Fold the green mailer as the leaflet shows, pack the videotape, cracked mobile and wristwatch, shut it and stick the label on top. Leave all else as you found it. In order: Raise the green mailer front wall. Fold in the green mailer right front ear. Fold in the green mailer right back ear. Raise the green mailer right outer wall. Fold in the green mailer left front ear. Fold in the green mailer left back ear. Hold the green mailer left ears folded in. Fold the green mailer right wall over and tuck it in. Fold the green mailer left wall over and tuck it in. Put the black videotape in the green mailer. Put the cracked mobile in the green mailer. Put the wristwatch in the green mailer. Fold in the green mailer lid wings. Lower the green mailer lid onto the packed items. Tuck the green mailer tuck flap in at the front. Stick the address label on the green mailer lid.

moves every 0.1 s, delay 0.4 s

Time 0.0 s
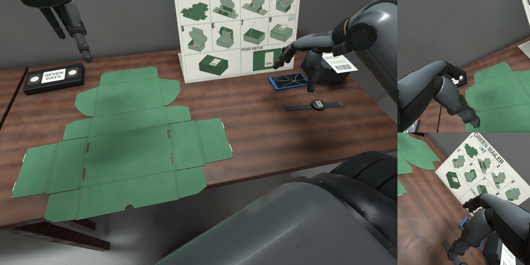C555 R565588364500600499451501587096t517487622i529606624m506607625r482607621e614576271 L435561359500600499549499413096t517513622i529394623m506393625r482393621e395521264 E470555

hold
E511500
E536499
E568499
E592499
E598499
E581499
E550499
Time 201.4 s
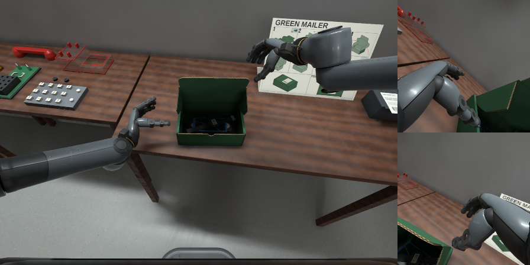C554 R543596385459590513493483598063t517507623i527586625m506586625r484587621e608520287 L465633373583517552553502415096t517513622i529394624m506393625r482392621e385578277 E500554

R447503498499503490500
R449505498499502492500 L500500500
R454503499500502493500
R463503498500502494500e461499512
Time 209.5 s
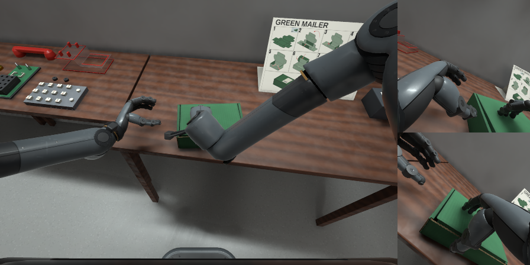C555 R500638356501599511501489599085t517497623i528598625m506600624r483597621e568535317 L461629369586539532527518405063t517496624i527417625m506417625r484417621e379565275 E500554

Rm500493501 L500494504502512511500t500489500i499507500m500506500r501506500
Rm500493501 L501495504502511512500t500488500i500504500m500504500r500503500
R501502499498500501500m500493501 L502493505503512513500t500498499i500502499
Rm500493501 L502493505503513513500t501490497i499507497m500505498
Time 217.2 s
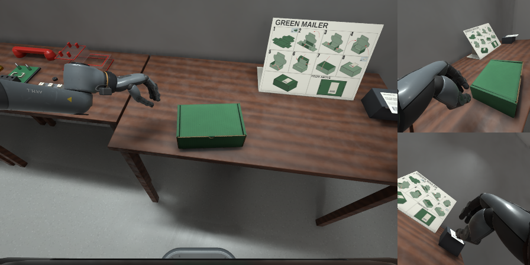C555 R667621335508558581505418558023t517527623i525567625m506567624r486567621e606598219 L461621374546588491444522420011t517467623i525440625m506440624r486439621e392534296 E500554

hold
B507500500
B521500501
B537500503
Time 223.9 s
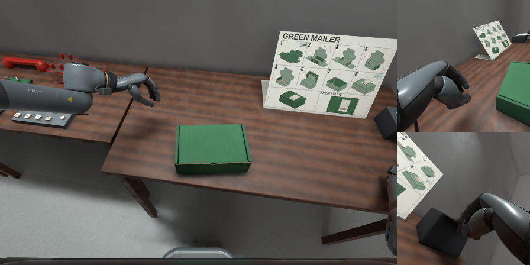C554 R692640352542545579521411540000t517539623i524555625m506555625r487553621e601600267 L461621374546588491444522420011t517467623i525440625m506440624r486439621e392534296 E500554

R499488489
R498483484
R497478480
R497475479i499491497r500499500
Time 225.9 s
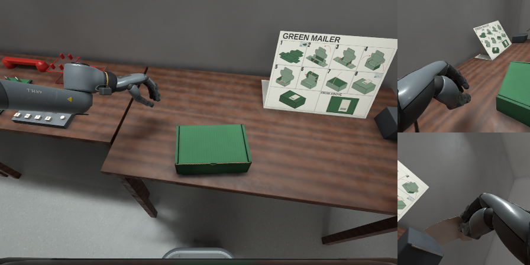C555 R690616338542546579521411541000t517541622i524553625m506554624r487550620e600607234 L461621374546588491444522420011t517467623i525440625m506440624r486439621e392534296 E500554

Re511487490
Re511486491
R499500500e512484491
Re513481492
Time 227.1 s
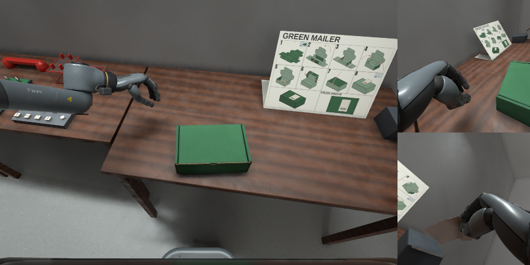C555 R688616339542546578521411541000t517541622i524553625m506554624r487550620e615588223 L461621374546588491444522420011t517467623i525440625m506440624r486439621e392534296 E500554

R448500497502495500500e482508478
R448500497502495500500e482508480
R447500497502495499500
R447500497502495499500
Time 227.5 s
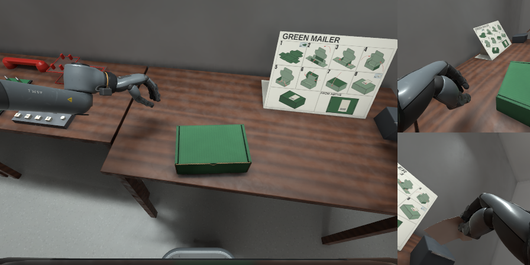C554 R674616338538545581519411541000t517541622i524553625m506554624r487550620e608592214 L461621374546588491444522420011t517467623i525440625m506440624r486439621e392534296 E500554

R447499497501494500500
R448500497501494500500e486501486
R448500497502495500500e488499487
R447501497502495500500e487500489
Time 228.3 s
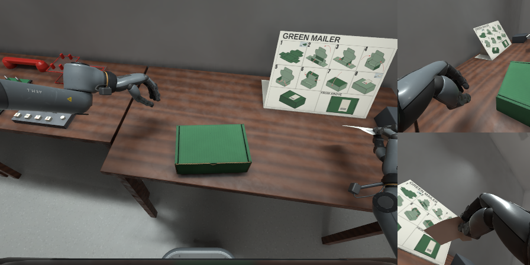C555 R625615335527540588512408538000t517540623i524552624m506553624r487550620e592598199 L461620374546588491444522420011t517467623i525440625m506440624r486439621e392534296 E500554

R446502500501498498500e484506497
R446503501500499498500
R447503501500500497500
R446502501501501497500
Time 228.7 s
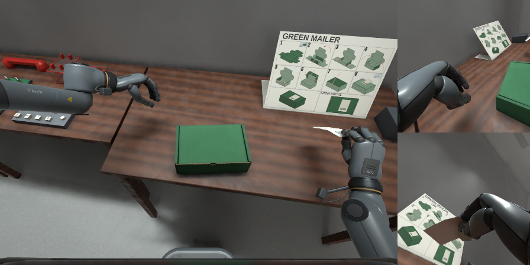C555 R602615334523538590509408537000t517540623i524552624m506553624r487550620e583600195 L461621374546588491444522420011t517467623i525440625m506440624r486439621e392534296 E500554

R447503502501501497500
R447503502500501497500e481509506
R446503502500500497500e487508508
R447503502500500497500e489509510
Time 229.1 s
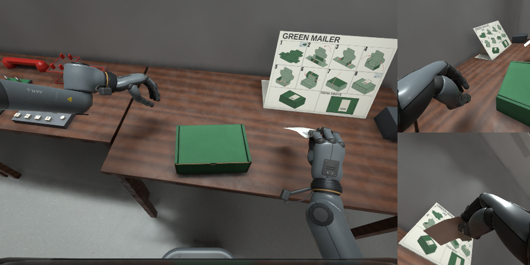C555 R578616334523537590505407537000t517540623i524552624m506553624r487550620e573604194 L461621374546588491444522420011t517467623i525440625m506440624r486439621e392534296 E500554

R447503502500501497500e495511515
R446503502500501497500e500513520
R447502502500501497500e505514526
R449503501500501497500e502514528
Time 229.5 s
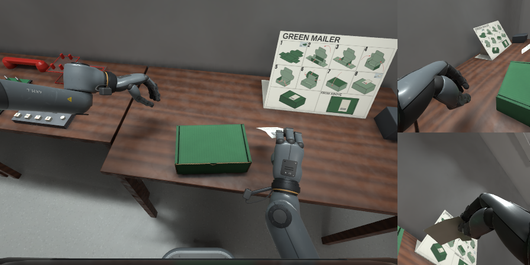C555 R555617335527535590502407536000t517540623i524552624m506553624r487550620e564608196 L461621374546588491444522420011t517467623i525440625m506440624r486439621e392534296 E500554

R453503501500500497500e500514529
R460502501500500498500e501512530
R472501501e502509525
R487501501e501504513
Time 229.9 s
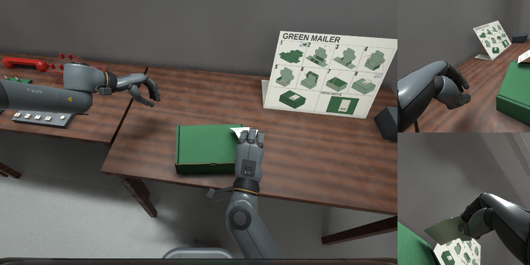C554 R532618335531533589498407536000t517540623i524552624m506553624r487550620e563614205 L461621374546588491444522420011t517467623i525440625m506440624r486439621e392534296 E500554

R497500500
R500500500500500500500
hold
R501500500
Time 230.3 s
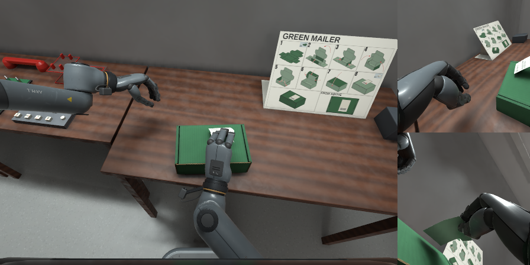C555 R515619336533532589495407536000t517540623i524552624m506553624r487550620e563619217 L461621374546588491444522420011t517467623i525440625m506440624r486439621e392534296 E500554

hold
hold
hold
hold
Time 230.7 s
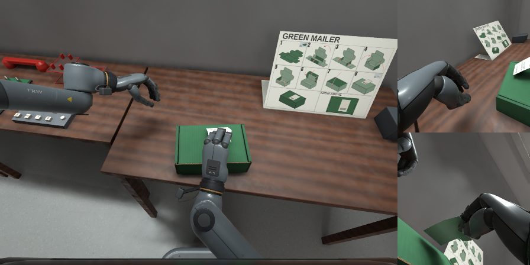C554 R514619336533532589495407536000t517540623i524552624m506553624r487550620e563619218 L461621375546588491444522420011t517467623i525440625m506440624r486439621e392534296 E500554

R500507501 L511501493501503503500
R500514502499500500500 L523501486503505506500
R500516499498500500500 L534502480505508509500
R500515496497501501500 L542502475506510512500
R500514494497501501500 L546502471506511513500
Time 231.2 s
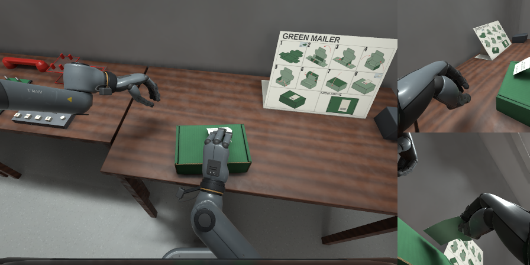C554 R514619336533532589495407536000t517540623i524552624m506553624r487550620e563619218 L461621374546588491444522420011t517467623i525440625m506440624r486439621e392534296 E500554

R500513494497500501500 L548503471506511513500
R500513494497500501500 L550507473505510513500
R501512495497501501500 L552510477505509512500
R501507497 L551513482504508511500
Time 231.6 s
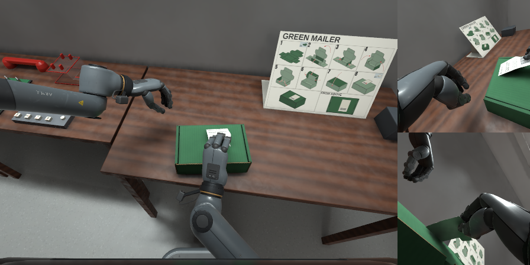C555 R514625335533535588496408538000t517540623i524552624m506553624r487550620e562619218 L474622366534594492432518429011t517467623i525440625m506440624r486439621e394532297 E500554

L549516485502506509500
L543516489501504508500
L535514492501503506500
L520513495501502503500
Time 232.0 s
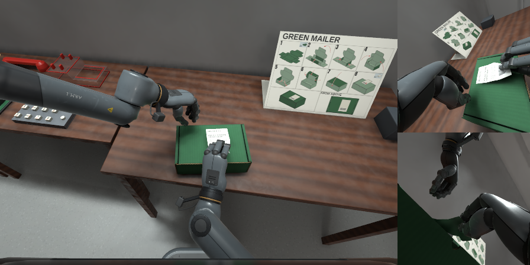C554 R514630333533538586497409542000t517540623i524552624m506553624r487550620e562619216 L492624356516599496421510440011t517467623i525440625m506440624r486439621e404530305 E500554

L507512498501501501500
L500512500
L500511500
L500507499
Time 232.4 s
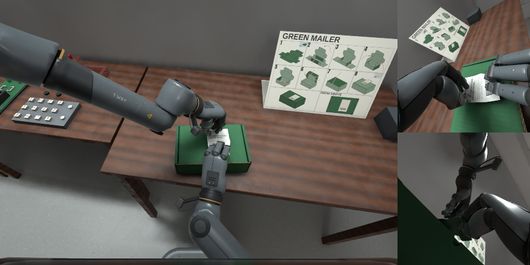C555 R514631333533539586498409542000t517540623i524552624m506553624r487550620e562618216 L513632349501600499415500448011t517467623i525440625m506440624r486439621e423530315 E500554

Lt501501501
hold
L499506499t502502501
Rt501508497i499493497m500496498
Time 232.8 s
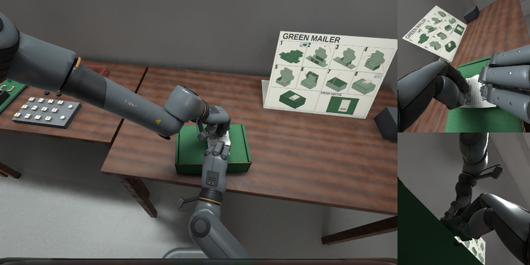C554 R514632333533539586497410543000t517540623i524552624m506553624r487550620e562618216 L515636349500600500414500448010t516466623i525440625m506440624r486439621e425534316 E500554

Rt500503499i500498499m500499499 Lt502503501
Rt500499500i500501500m500501500r500501500
Rt500499500i500502500m500502500r500502500
Rt500498500i500502500m500502500r500502500 Lt502504501
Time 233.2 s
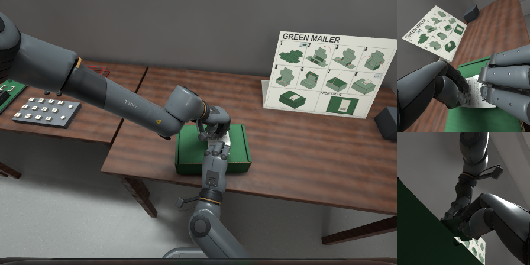C554 R514631333533539586497409542000t517540623i524552624m506553624r487550620e562619216 L515636349500600500414500448009t516465623i525440625m506440624r486439621e425534316 E500554

Rt500498500i500503500m500503500r500503500
Rt500495500i501507500m500506500r499507500 Lt502504502
Rt500493499i501509500m500507500r499509500
Rt499493499r499509501
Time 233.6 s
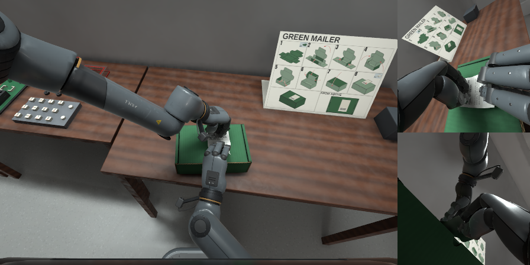C554 R514631333533539586497409542000t517538623i524553624m506555625r487551620e562619216 L515636349500600500414500448010t516465623i525440625m506440624r486439621e425534316 E500554

Rt499495499
Lt501504501
R500500499t499500500 Lt501505501
R500500497t499502500
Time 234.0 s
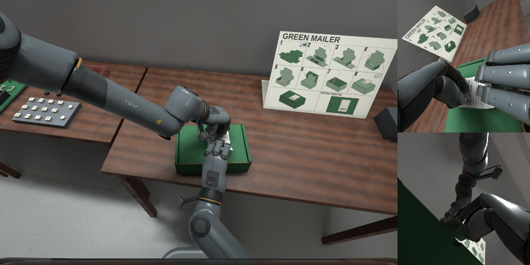C554 R514631333533539586498409542013t517531624i525559624m506561624r486558620e562619216 L515636349500600500414500448010t517466624i525440625m506440624r486439621e425535316 E500554

R500499495 Lt501505500
R500499495t499504500
R500499494t499505500
R500499494t499506500
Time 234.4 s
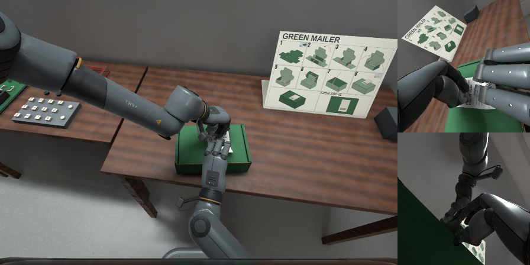C554 R514631333533539586498409542022t517525623i525563624m506563624r486564621e562619216 L515636349500600500414500448010t517466624i525440625m506440624r486439621e425535316 E500554

R500498494t498506499 Lt500503501
R500498494t498506499 L498505500t499502501i500499500
R500498494t498506498 Lt498502501
R500498494t498507498e505499498 Lt497501500i500499500
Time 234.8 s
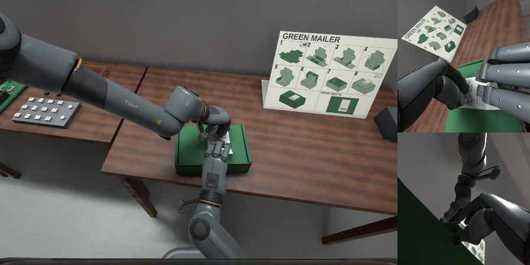C555 R514631331533539586498409542022t518525624i525563624m506563624r486564621e562618215 L515636349500600500414500449011t518468623i525440625m506440624r486439621e425535316 E500554

R500498494t497507498
R500497494t497507498 Lt496500500
R500497493t497506498
R499498493t499502499 Lt497497499i500501500
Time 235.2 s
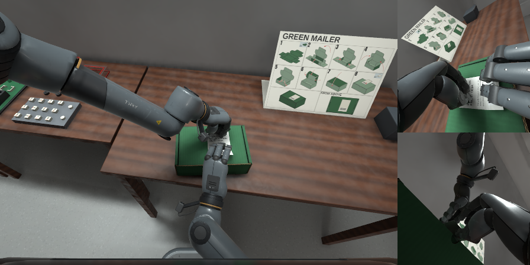C555 R514632329533539586498409542020t518526624i525563624m506563624r486564621e563618214 L515636349500600499414500448012t519469624i525440625m506440624r486439621e425535316 E500554

R500500496t501499501 Lt499493498i500504499m500502500
R500501498t502498501 Lt500491497i500505498m500502499
Lt501493498i500504499
Lt500497499
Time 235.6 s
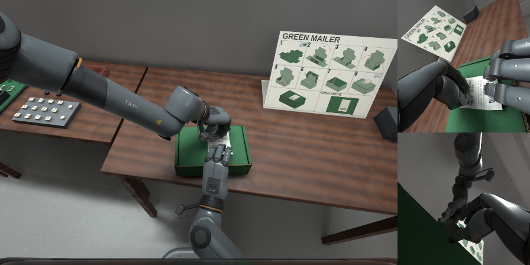C554 R514631327533539586498409542014t515532623i525563624m506563624r486564621e564617213 L515636349500600499414500448012t518468624i525440625m506440624r486439621e425535316 E500554

Lt500500501i500500501r501506500
Lt499506502i500496501m500498501r500501500
Li500495501
Lt499507502i501494502m500498501
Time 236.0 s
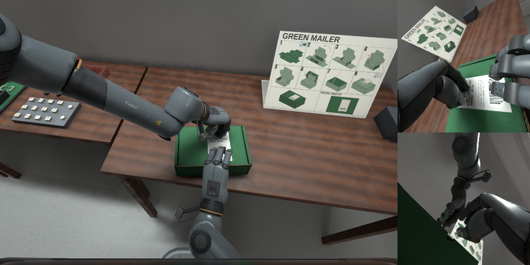C554 R514631326533539586498409542016t517531623i525563624m506563624r486564621e564617212 L515637349500600500414500449002t517461622i524444623m506442623r486439621e424535316 E500554

R499500501 Lt499508502i500494502
Lt499508502m500498502r500499500
R499500501 Lt499508502i501494502
hold
Lt500507501m500497501
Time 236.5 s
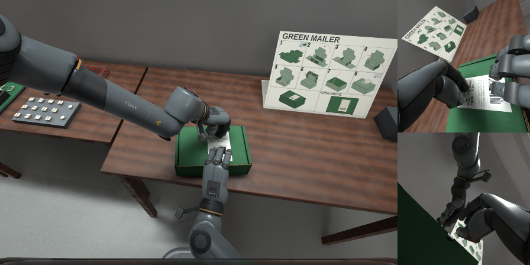C554 R514631326533539586498409542016t517531623i525563624m506563624r486564621e565617212 L515636349501600500414500449004t517462622i524442624m506441624r486440621e424535316 E500554

Lt500506501
R506498501499498502500 Li500495501
R516494501497494506500
R526490501495491510500t500498500i500502500m500502500r500502500
R533487501494489512500 Lm500498501
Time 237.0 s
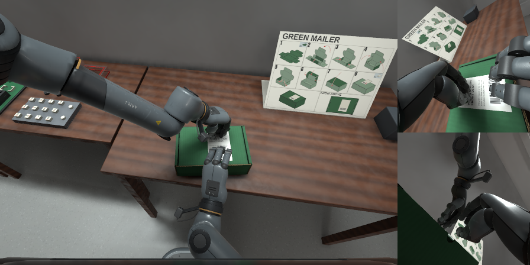C554 R514630326533539586498409542016t517531623i525563624m506563624r486564621e564617213 L515636349500600500414500449010t517467624i525440625m506441625r486439621e424535316 E500554

R534486502494488510500t500496500i500504500m500504500r500504500e539478484 L499501500
R534487505494488505500e539477489 L498494500t499503501
R528490505495490502500t500495500i500505500m500505500r500505500 L499490498t499500500i500498500
R518494503497494501500 L500492493500501500500t500496499i500502499m500501499
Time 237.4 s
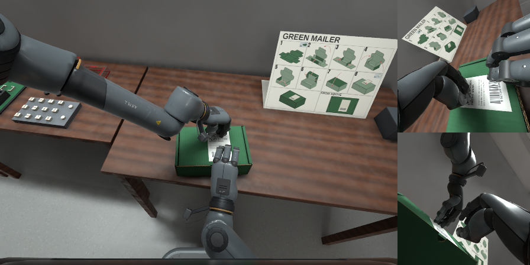C554 R520628326523545586502411546017t517530623i525563624m506563624r486564621e571613208 L515636349501600500414500449012t517468624i525439625m506440625r486439621e425535316 E500554

R509498502498497500500e498495492 L500496488i500504499
R501500503496497500500e454502471 L499498488
R505499502497497500500e411500456 L499498489m500501500
R514498500500498499500t500497500i500503500m500503500r500503500e427495467 L499500488
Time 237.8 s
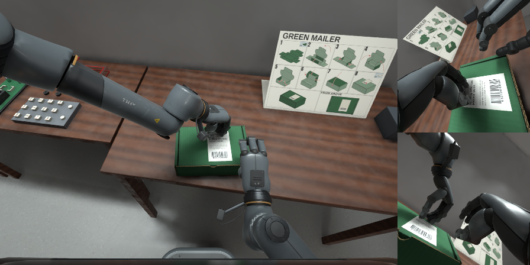C555 R533623327504554584501416554026t517526623i525568624m506568624r485568621e586604202 L515634348500600499414500448018t516471624i525436626m506438625r486439621e424532315 E500554

R518497500500497499500e483496491 L500503487
R518496503499496500500t500499500i500501500m500501500r500501500e527499505 L502505488
R520495505498495501500t500496500i500503500m500503500r500503500e548496511 L502509493
R520495505497494500500t500498500i500501500m500501500r500501500e554491515 L501512496
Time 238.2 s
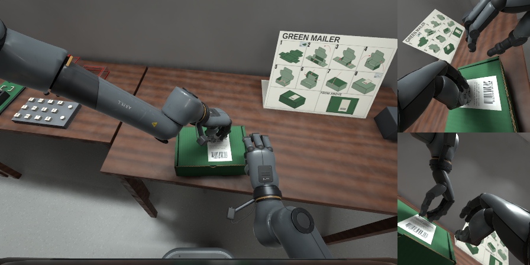C555 R535623328499558581499419558030t517524623i526570624m506570625r485571621e569603191 L515633344500600499414500449012t517467623i525439625m506439624r486439621e422532315 E500554

R520494505496494500500t500494500i500505500m500505500r500505500e554485517 L499510498
R520494505496494500500t500499500i500501500m500501500r500501500 L499504499
R520494505497493500500t500494500i501506500m500506500r499506500 L499498499
R521495506497493499500t500499500i500501500m500501500r500501500 L500491499
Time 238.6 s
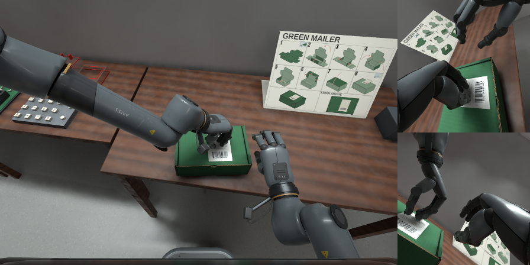C555 R543621329495559580495419559036t517521623i526573624m506573625r485574621e574601191 L515635339500600499414500449011t517467623i525440625m506440625r486439621e420535315 E500554

R520495506497494499500t500494500i501506500m500506500r499505500e540469518 L500488491e499487498
R520494505496494500500t500499500i500501500m500501500r500500499e536467517 L500492480
R520493504496494500500t500494500i501506500m500506500r499506500e529467515 L500499478
R520494504497494499500t500499500i500500501m500501500r500501500e523468513 L500505482
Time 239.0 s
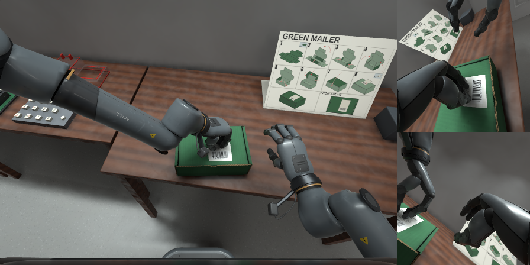C554 R552619331487564576488423563044t517517623i526577624m506577625r485577621e597593198 L515636338500600499414500449011t517467623i525439625m506440624r486439621e420537315 E500554

R520495505497493499500t500494500i500505500m500505500r499506500 L500510489
R520495505496493499500t500494500i501506500m500506500r499506500 L500513495
R515497504 L500510499
R506499502499499500500t500497500
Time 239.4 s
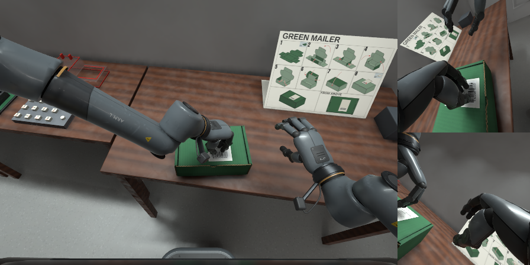C554 R559617332481567571483426565051t517513623i527581624m506581625r484580621e612579206 L515633333500600499414500449011t517467623i525440625m506440625r486439621e419535314 E500554

L499497500
L499488500t500502500i500498500m500497500r500498500
L489480504500498498500t500507500i501492500m500492500r499493500
L474479506500496496500t500512500i501487500m500487500r499490500
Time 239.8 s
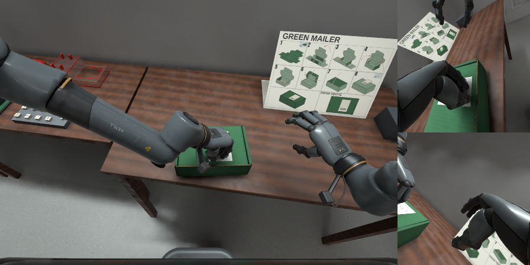C555 R568615334475571565475430567065t517506624i527588625m506588625r484588621e619568210 L515637329500600500414500449010t517467623i525440624m506441624r486439621e418539314 E500554

L462481509501494495500t500516500i501484500m500484500r499485500
L454485510501493494500t500518500i502483500m500483500r498482500e456494469
L452487511500492494500t500517500i501484500m500484500e456495464
L453488511500493494500r499489499e460499461
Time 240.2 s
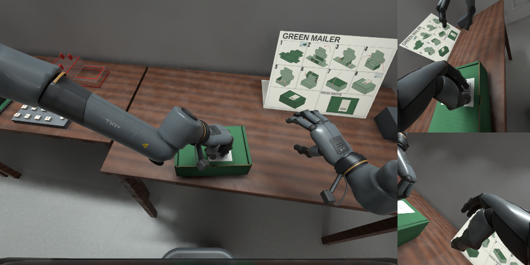C555 R568615334475572565475430567067t516505624i527589625m506589625r484589621e619568210 L513632329501600499414501448016t517469623i525437624m506437624r486437621e415535313 E500554

L453488511501493494500e463498458
L452488511501492494500
L453488510500493494500r500499500
L457488510500493495500
